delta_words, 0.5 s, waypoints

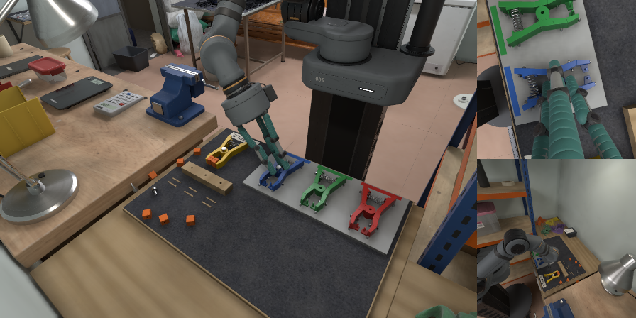R 68 476 527, 43 84 -33, -20 -27 -94, 26. Base. Camera 529, -4 65 76, 100 7 0

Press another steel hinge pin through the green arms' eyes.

R up 16 cw 1 B500500500
